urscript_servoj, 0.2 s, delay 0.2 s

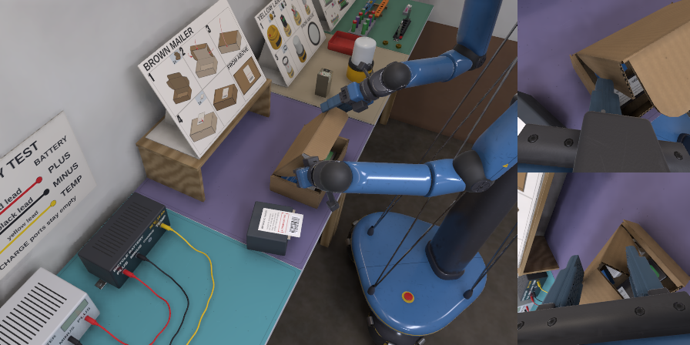R joints -26 -22 126 -34 -71 -77, 424 -178 184, 68 -25 -69, -73 -34 -60, 55. L joints -4 11 83 43 -79 -73, 549 33 135, 19 -69 -70, -96 -27 0, 0. Torso joints 786. Base. Camera 748 793 1012, -7 -66 -75, -100 10 1
servoj([-0.4516, -0.3918, 2.1940, -0.5860, -1.2319, -1.3422]) # right
rq_move(105) # right
servoj([-0.0681, 0.1956, 1.4572, 0.7581, -1.3870, -1.2659]) # left
rq_move(255) # left
set_torso([0.786])
set_base([0.000, 0.000, 0.0000])

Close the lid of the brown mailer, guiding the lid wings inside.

servoj([-0.5966, -0.4686, 2.1353, -0.6750, -1.2097, -1.1387]) # right
rq_move(106) # right
servoj([-0.0041, 0.0659, 1.6292, 0.6995, -1.4249, -1.2063]) # left
rq_move(254) # left
set_base([0.000, 0.000, -0.0003])
